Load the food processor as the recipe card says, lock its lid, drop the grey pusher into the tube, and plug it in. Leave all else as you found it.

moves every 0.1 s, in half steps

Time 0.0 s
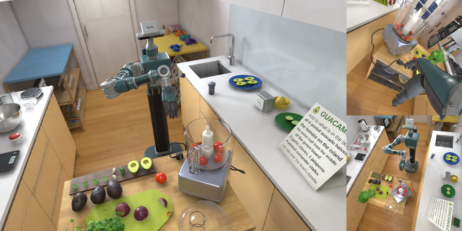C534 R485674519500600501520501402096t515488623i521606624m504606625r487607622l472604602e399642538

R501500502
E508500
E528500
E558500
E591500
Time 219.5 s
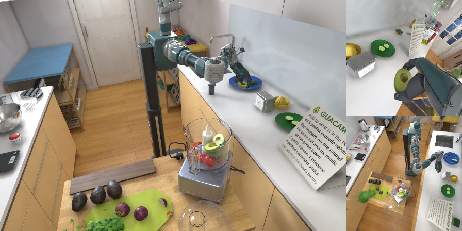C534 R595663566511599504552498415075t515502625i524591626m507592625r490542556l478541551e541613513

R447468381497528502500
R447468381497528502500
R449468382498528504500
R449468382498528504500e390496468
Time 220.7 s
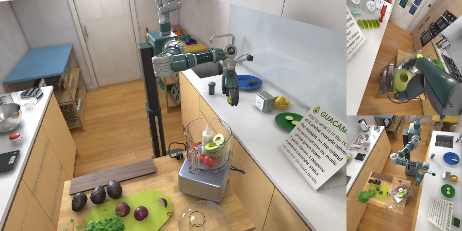C534 R560642486504600500489500401075t515502625i524591626m507592625r490542556l478541551e480597501

R449478382498528504500
R449482382498528504500
R449486382500530503500
R449494382500530503500
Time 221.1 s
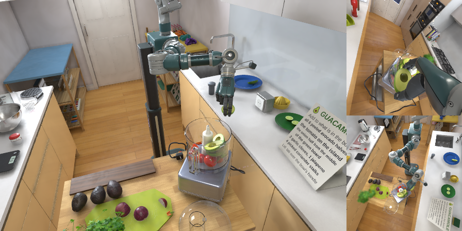C534 R550639463502600500470501404075t515502625i524591626m507592625r490542556l478541551e475595503

R449504382500528503500
R453516389500526503500
R464540416498520501500
R478560446498512501500
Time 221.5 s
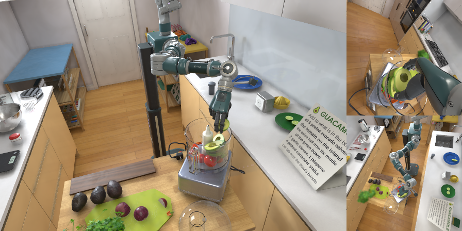C534 R539645439501600501452501412075t515502625i524591626m507592625r490542556l478541551e477595502

R491560476498506501500e515528493
R498548494e515522493
R502528503
R501510504
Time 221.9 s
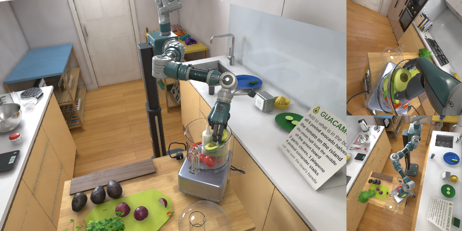C534 R538653436500600501451501413075t515502625i524591626m507592625r490542556l478541551e478599501

hold
hold
R502500503
hold
hold
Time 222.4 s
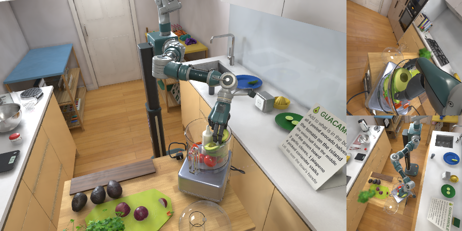C534 R538654436500600501451501413075t515502625i524591626m507592625r490542556l478541551e478599501

R505500506
hold
hold
hold
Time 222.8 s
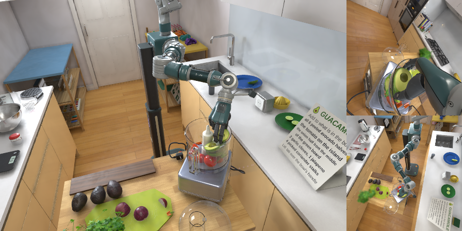C534 R539654436500600500451500413075t515502625i524591626m507592625r490542556l478541551e479599501

Rt500511501i500494501m500496500r500501500
Rt500504500i500498500m500499500
Rt500499500i500501500m500501500r500499500
Rt500499500i500501500m500501500r500499500
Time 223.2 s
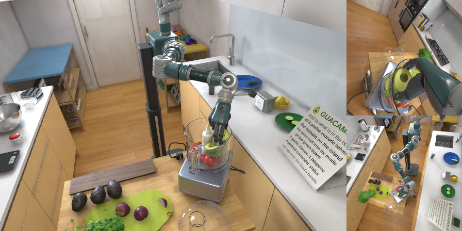C534 R539654436500600500451500413077t515500625i524592625m507593625r490542556l478541551e479599501

R501496504t500499500i500501500m500502500
Rt500499500i500502500m500502500
Rt500495500i500507500m500507500r500500501l500499501
Rt500489498i500512499m500510500r500499502l501498503
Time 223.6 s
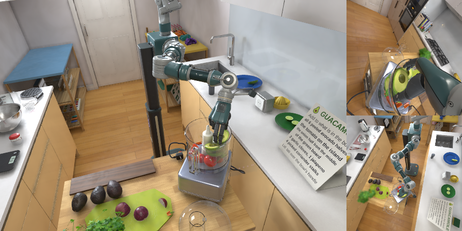C534 R539654437500600500451500413089t514495625i524599626m507599625r490541557l478541551e479599501

Ri500509499r500499506l500499505
R500500503i500503499r500499504l500499503
Rt501493498r500500503l500500502
Rt502493498r500500502l500500502
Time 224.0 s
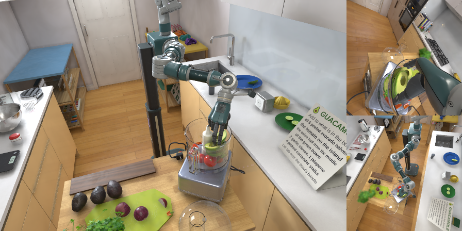C534 R538654436500600500451500413096t514491624i524601626m507605625r490540562l478539556e479599501

Rt502493498i500503499r500500502
Rr500500502
Rt502492497r500500502l501500502
Rr500500502
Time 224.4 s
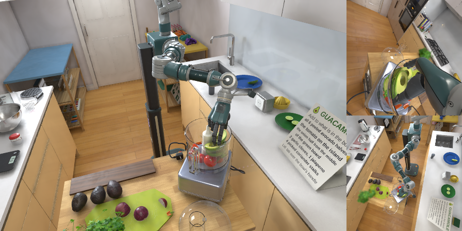C534 R538654436500600500451500413096t514490624i524603625m507605625r490540564l478539558e478599501

Rt503492497r500500502
R505498506t504492497l500500501
Rt505491497
hold
Rt504491496
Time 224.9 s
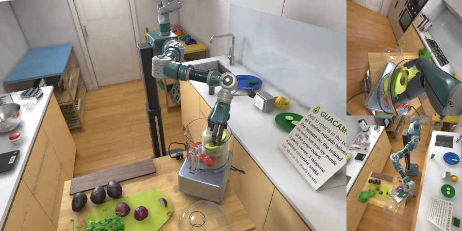C534 R538654436500600500451500413096t514490623i524603625m507605625r490540566l479539559e478599501

Rt505491496
Rt506490496
hold
Rt507489496
R508496507t505489496
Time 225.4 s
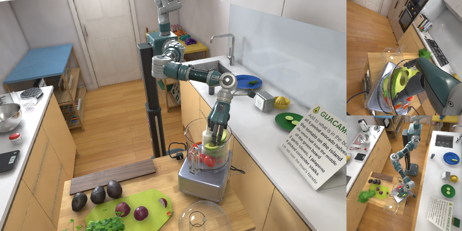C534 R538654436500600500451500413096t515490623i524603625m507605625r490540566l479539559e478599501

R508490507t503489495
R510468513
R513444523500498500500t503489495
R529438556500488500500
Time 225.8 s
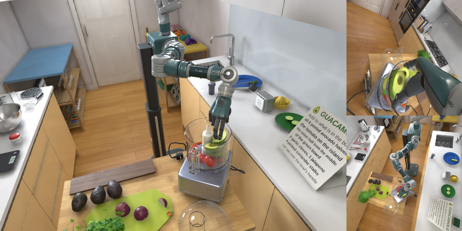C534 R540646439499600500453499412096t517481620i524603625m507605625r490540566l479539559e478597501

R541450587500480500500t500500501
R547472608500474500500t498507504
R551492615500470500500t498508503
R554504620500468503500
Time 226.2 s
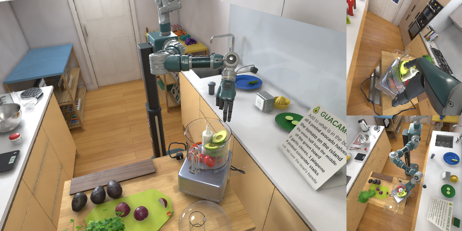C534 R550641462499600498472498404096t515488623i524603625m507605625r490540566l479539559e476595502

R557510623500468503500
R558516625500468500500
R557520623500468500500e538518490
R554524623501468502500
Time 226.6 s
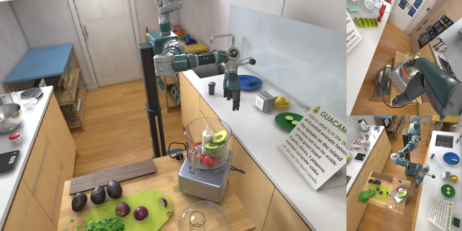C534 R563645487499600497495497400096t515488623i524603625m507605625r490540566l479539559e481596501

R553526621501468502500
R553526621498468501500
R555526620498468501500
R555526620500468500500
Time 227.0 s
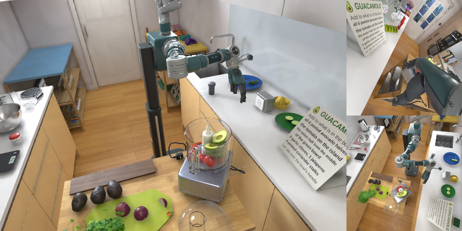C534 R574650512498600495519496402096t515488623i524603625m507605625r490540566l479539559e496600499

R552528620500470500500
R550526621500470500500
R552526620500468500500
R552526620500468500500
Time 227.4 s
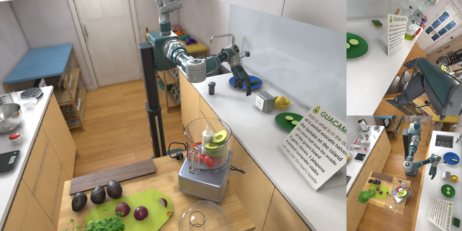C534 R586656537499600494541495409096t515488623i524603625m507605625r490540566l479539559e517607502

R552526620498468501500
R549526619498468501500
R549526619499468498500
R548526618499470498500
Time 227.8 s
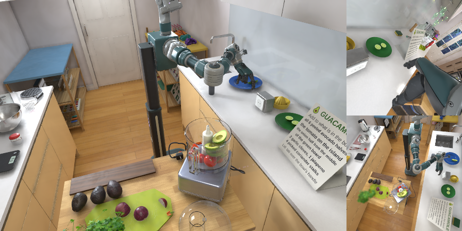C534 R597661559500600493559494420096t515488623i524603625m507605625r490540566l479539559e540618512

R548526618499470498500e582534568
R549524617499468498500
R551524618499468498500
R548526618499468498500
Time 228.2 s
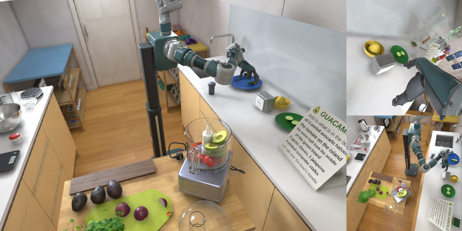C534 R608667584502600491576493436096t515488623i524603625m507605625r490540566l479539559e557625529

R548524618499468498500
R549524617500468497500e548516579
R549526617500468497500
R549526617500468497500
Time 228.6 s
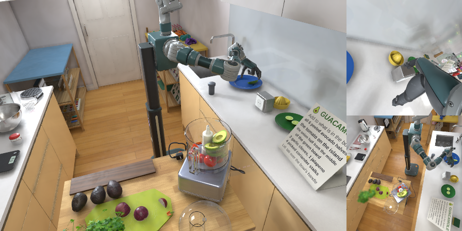C534 R621674612505599491590492458096t515488623i524603625m507605625r490540566l479539559e568630547

R549526617499468498500
R549524617499468496500
R549524617499468496500e522506585
R548526615500468497500e517504589
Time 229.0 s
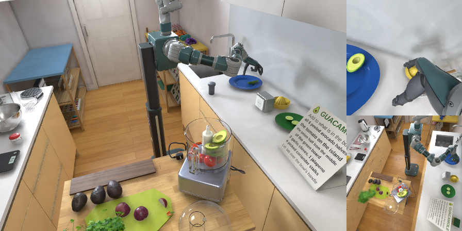C534 R632679634507599491597491478096t515488623i524603625m507605625r490540566l479539559e575632566

R550526614500468497500e512504592
R551526615500468497500
R550526614500468497500
R544530603500472497500
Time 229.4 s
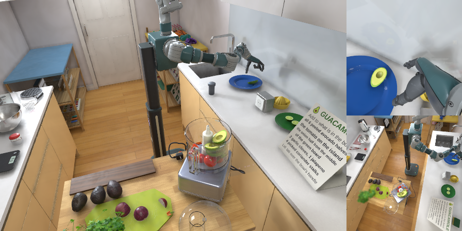C534 R645685662510599492599490504096t515488623i524603625m507605625r490540566l479539559e576633588

R536534587500476497500
R522538554502484496500
R510540523
R502528503502498499500
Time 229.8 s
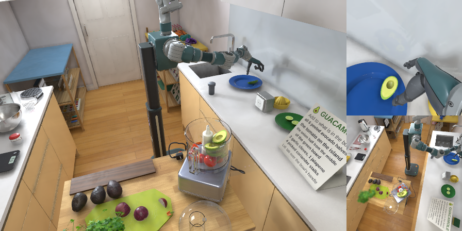C534 R649693672512599494598489513096t515488623i524603625m507605625r490540566l479539559e573636602

hold
hold
R497500500
R497500500
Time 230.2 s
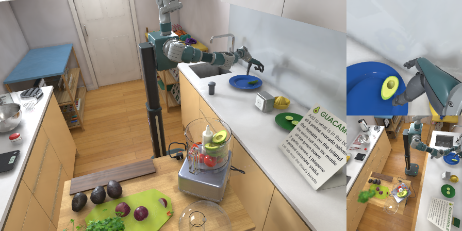C534 R650694672512599494598489514096t515488623i524603625m507605625r490540566l479539559e573636603

hold
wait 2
R494498499
R493496498
R493498498
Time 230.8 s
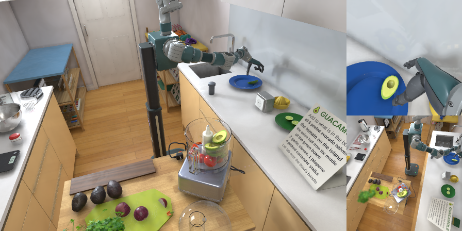C534 R649693672512599494598489514096t515488623i524603625m507605625r490540566l479539559e573637602

R494498499
hold
hold
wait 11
R496504501
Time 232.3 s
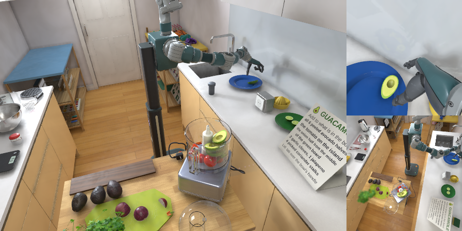C534 R649693672512599494598489514096t515488623i524603625m507605625r490540566l479539559e573637602

R494528499
R494556499
R496570498501502502500e485524522
R496570498
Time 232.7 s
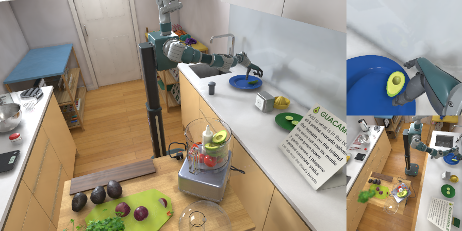C534 R649705671511599494599489513096t515488623i524603625m507605625r490540566l479539559e571641604

R496554498
R493540501
R496520501
R496508501
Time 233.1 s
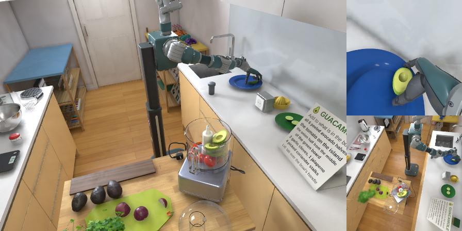C534 R648713671511599495599489513096t515488623i524603625m507605625r490540566l479539559e569644607

hold
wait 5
Rt500509502i500498500m499496500
Rt500511502i500492500m499491500
Ri500490500m500488500
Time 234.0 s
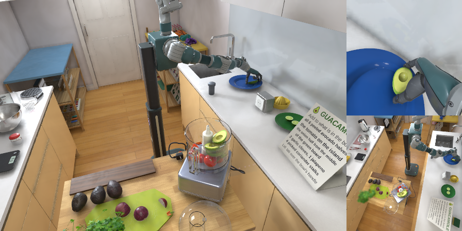C534 R649713671511599495599489513093t515493624i523600626m506603625r490540566l479539559e569645607

Rt500501500m500489500
Ri500506499m500495500
Rt500504501i500500501m500499500
R496498501t500512501i500495500m500498500r500500498l500500499
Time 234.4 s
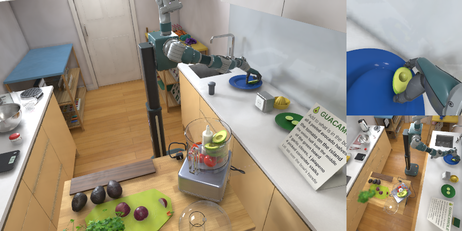C534 R649713671511599495599489513083t515496624i524598626m506591625r490540566l479539559e569645607

Rt500518502i500489501m500494500r500500497l501500497
Rt501518501i499490501m500493500
Rt501517501i499488501m500493500r500500497l501501497
R496494501t501516500r500500497
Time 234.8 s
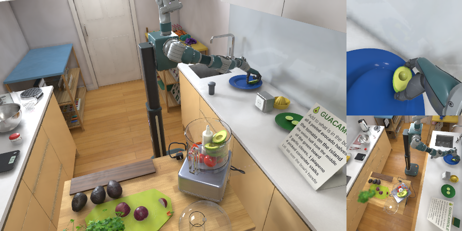C534 R649713671511599495599489513074t515502625i524595626m506588625r490540563l479540556e569645607

R497478500r500500497l500500498
R497462500r500500497l500500498
R496456501
R496462501r500501497l500501498
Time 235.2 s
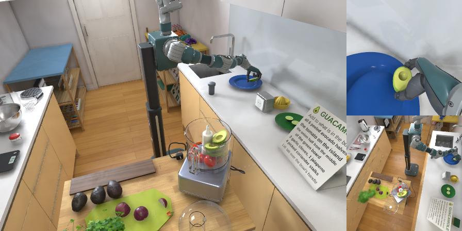C534 R648707671511599495599489513071t515504625i524593626m506587625r491540559l479540554e570642604

R498476501
hold
Rr499501499l500501499
hold
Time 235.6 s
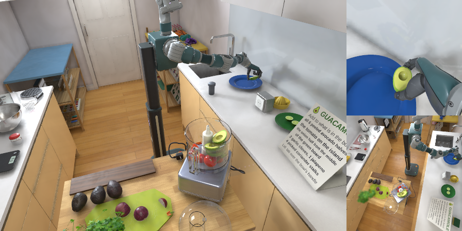C534 R649704671511599495599489513071t515504625i524593626m506587625r490542557l478542551e571641604

hold
Rr500501499l500500499
R496492498
R492466493
R488440482500504500500e517474466
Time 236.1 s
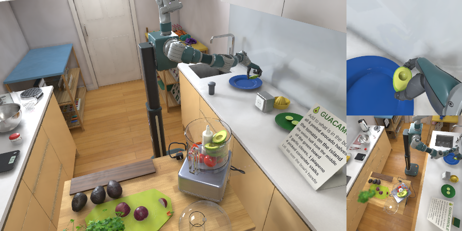C534 R648700671511599495599489513071t515504625i524593626m506587625r490542556l478542551e572641602

R475430449503514500500e522472431
R458434416503524500500e518482404
R450448392504530502500e510490390
R445460383505532503500e500492390
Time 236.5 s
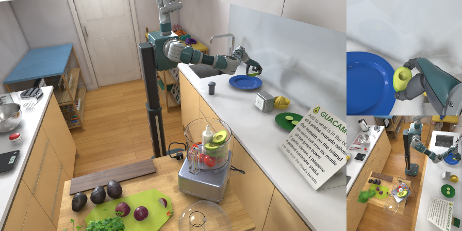C534 R641689655511599495599489498071t515504625i524593626m506587625r490542556l478542551e575636582

R443466380504532502500e491494392
R441468381504532502500e483494396
R441468381504534502500e477492401
R441468381504534502500t501513500i498489501m501496499r500501500e471488403
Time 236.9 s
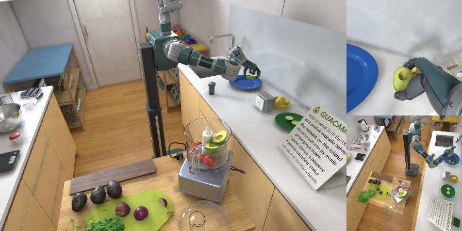C534 R627681626510600497595490471071t515504625i524593626m506587625r490542556l478542551e572635559

R441468381504534502500e466484402
R443470380504534502500
R443468380504534502500
R441468381504532502500
